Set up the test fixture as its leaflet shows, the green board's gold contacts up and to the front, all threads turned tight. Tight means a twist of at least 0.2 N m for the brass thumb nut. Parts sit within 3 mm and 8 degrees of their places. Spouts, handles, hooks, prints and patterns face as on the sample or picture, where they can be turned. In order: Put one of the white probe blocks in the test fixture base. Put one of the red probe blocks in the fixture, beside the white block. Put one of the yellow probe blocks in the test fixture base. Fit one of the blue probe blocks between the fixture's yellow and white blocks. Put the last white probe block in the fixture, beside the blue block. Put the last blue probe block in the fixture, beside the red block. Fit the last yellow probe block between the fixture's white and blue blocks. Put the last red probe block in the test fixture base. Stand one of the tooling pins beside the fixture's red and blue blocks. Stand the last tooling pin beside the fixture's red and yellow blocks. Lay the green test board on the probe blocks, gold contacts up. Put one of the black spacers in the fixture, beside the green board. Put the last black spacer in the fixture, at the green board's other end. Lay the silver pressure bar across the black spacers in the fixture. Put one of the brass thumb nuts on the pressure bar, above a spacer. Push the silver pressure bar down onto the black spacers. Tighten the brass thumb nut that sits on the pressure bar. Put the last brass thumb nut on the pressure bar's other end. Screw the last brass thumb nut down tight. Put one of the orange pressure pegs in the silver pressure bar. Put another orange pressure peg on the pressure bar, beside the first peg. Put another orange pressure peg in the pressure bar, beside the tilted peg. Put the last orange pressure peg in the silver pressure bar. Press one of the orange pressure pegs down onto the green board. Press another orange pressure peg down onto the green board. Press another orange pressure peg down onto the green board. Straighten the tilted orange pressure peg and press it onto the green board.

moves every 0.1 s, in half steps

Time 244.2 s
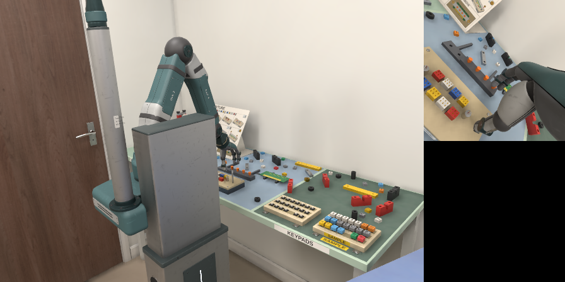C517 R515637595504600504564495576072t515505625i524590625m506594625e472507538

R583474517498510499500t500503500i500497500m500495500
R594488514497512501500m500499500
R601496514497512501500t500506500i500497500m501500500
R602498513498510499500t500499500i500499500
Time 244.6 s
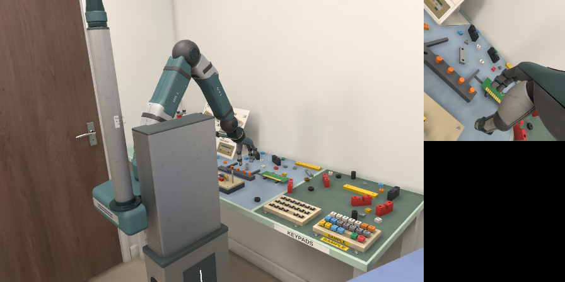C517 R535634598504600501570497571065t515508625i524587625m507590625e478510539

R602500513498510499500t500504500i500497500m500496500
R602500513498508499500t500498500i501500500m500497500
R603504515498508499500i500501500
R600510516498508499500
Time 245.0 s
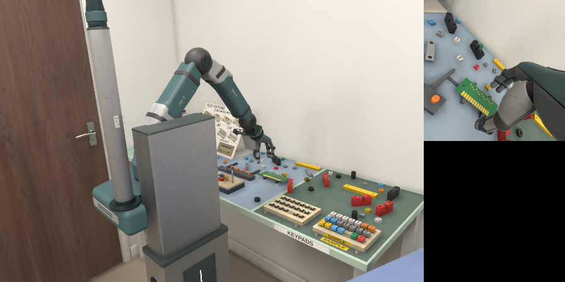C517 R557635602504600499575498566065t515507625i524587625m507587625e488517542

R587524514498506499500
R572536512498504499500
R550536507
R529528503
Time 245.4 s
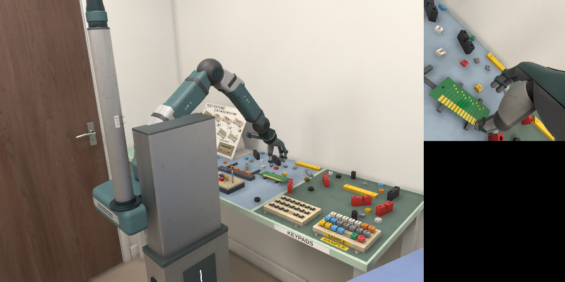C517 R570641604504600497576499564066t515506625i524587625m507587625e497527546

R514514500501502498500
hold
R500500500
hold
R497502501
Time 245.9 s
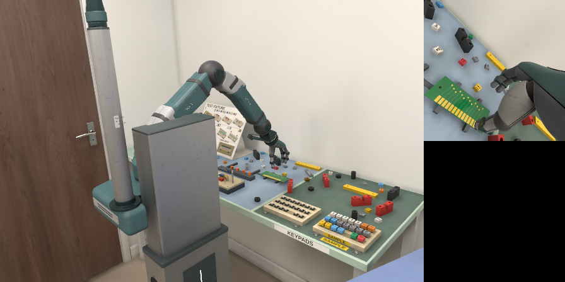C517 R571643604504600498577498564066t515506625i524587625m507587625e499529546

R494512506500498500500
R491526511500496500500
R486544517500494500500
R481556521500494500500
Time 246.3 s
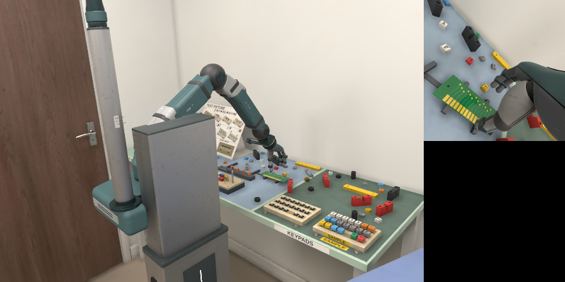C517 R569650607504600498575499566066t515506625i524587625m507587625e500532549

R484558516500496500500
R492550509
R496538502
R497526501
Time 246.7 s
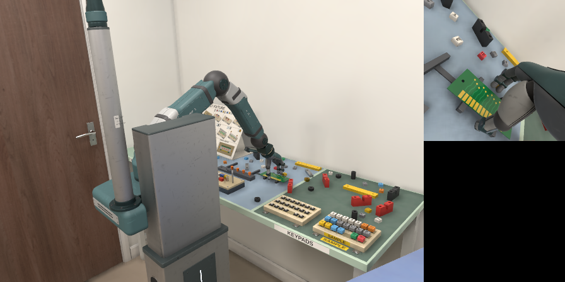C517 R567660608504600498574499567066t515506625i524587625m507587625e502539552

R499514502
hold
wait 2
Rt500504500i500494500m500495500
R501498498
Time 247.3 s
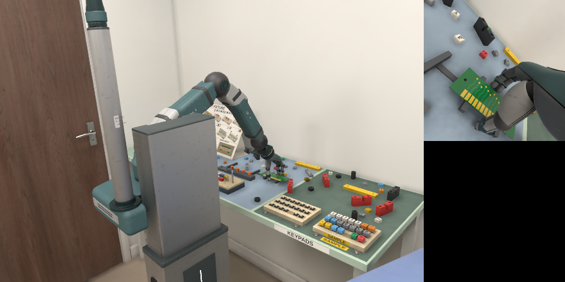C517 R567661609504600498574498567064t515507625i524586625m507586625e503540553

Rt500504500i500494500m500495500
Rt500504500m500497500
Rt500501500i500499500m500499500
Rt500502500i500499500m500499500
Ri500498500
Rm500499500
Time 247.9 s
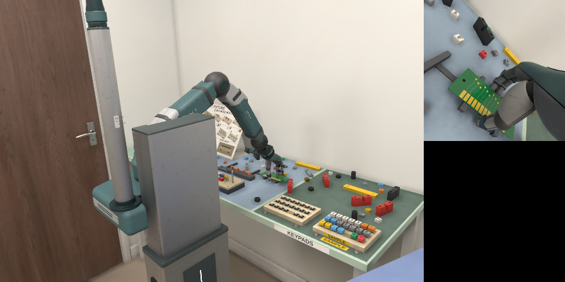C517 R567660609504600498574498567054t515511625i524580625m507581625e503540553

R500496500t500502500m500498500
R500494500
R500492500
R500490500t500503500
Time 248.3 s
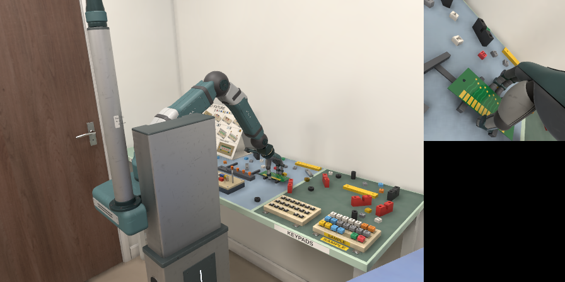C517 R567659609504600498574498567054t515511625i524580625m507580625e503539552

R500492500
hold
hold
R500486500
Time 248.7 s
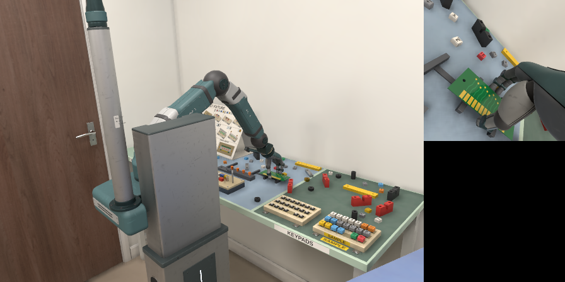C517 R567658609504600498574498567054t515511625i524580625m507580625e502538552

R497470498
R485454490
R471446478
R453448462
